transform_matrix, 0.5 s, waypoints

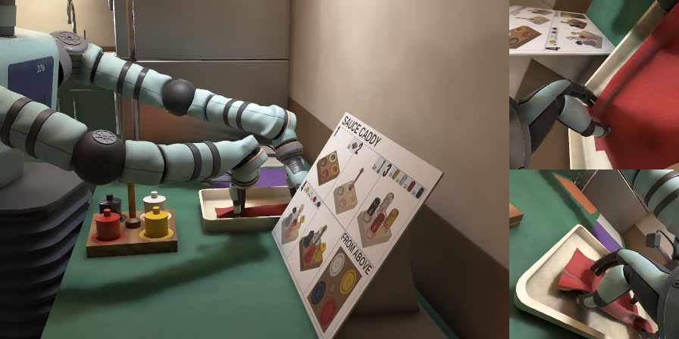R 549 45 27, -4 14 -99, -12 98 15, 50, tips 13 8 104, 18 71 105, 3 71 105. L 692 87 27, 17 14 -98, -50 87 4, 46, tips 13 -10 105, 18 -69 105, 3 -68 105. Base. Camera 725 -1109 483, -11 95 -29, 99 12 1
right matrix: -0.992 -0.119 -0.041 0.549 -0.123 0.982 0.143 0.045 0.023 0.147 -0.989 0.027; gripper: 0.050; thumb: 0.013 0.008 0.104; index: 0.018 0.071 0.105; middle: 0.003 0.071 0.105
left matrix: -0.852 -0.497 0.166 0.692 -0.478 0.867 0.145 0.087 -0.216 0.044 -0.975 0.027; gripper: 0.046; thumb: 0.013 -0.010 0.105; index: 0.018 -0.069 0.105; middle: 0.003 -0.068 0.105
base: 0.000 0.000 0.000

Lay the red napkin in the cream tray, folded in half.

right matrix: -0.992 -0.119 -0.042 0.553 -0.124 0.982 0.142 0.025 0.024 0.146 -0.989 0.054; thumb: 0.012 0.008 0.104
left matrix: -0.852 -0.497 0.166 0.694 -0.478 0.866 0.144 0.075 -0.216 0.044 -0.976 0.051; middle: 0.004 -0.067 0.106
